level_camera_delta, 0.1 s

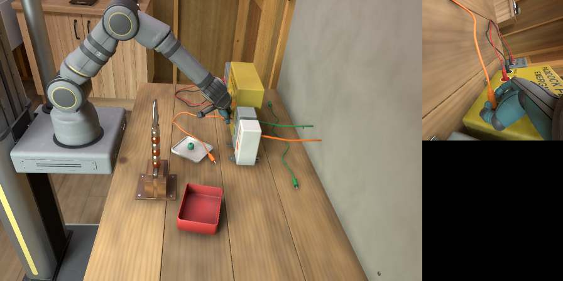R 120 597 960, 50 87 3, -6 0 100, 0, tips 22 31 88, 16 49 92, 6 38 53. Base. Camera 644, 5 58 81, 100 -8 0

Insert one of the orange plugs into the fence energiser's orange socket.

R499499499500501500500t495512493i503483489m500500501 B500500500
